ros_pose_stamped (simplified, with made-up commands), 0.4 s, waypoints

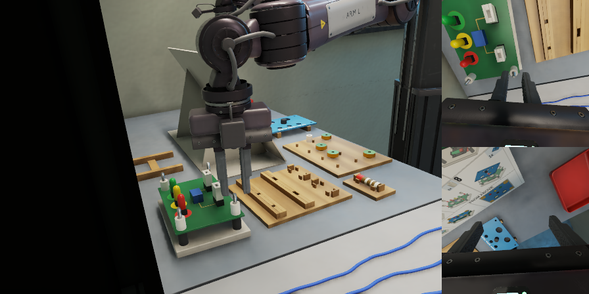R 429 -111 212, 0 0 -100, 0 -100 0, 110. L 380 496 89, 0 0 -100, -98 -18 0, 21. Base. Camera 334 938 322, 13 -93 -36, -99 -10 -9
right_pose: {position: {x: 0.4290, y: -0.1114, z: 0.2120}, orientation: {x: 1.000, y: 0.000, z: -0.001, w: 0.001}}
right_gripper: {position: 0.1100}
left_pose: {position: {x: 0.3799, y: 0.4958, z: 0.0886}, orientation: {x: 0.767, y: -0.642, z: -0.001, w: 0.000}}
left_gripper: {position: 0.0215}
base: {forward: 0.0000, left: 0.0000, turn_left: 0.000}

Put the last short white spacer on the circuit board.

right_pose: {position: {x: 0.4288, y: -0.1116, z: 0.2120}, orientation: {x: 1.000, y: 0.000, z: -0.001, w: 0.001}}
left_pose: {position: {x: 0.3193, y: 0.3716, z: 0.0969}, orientation: {x: 0.832, y: -0.553, z: -0.023, w: -0.014}}
left_gripper: {position: 0.0267}
base: {forward: 0.0000, left: -0.0001, turn_left: 0.000}
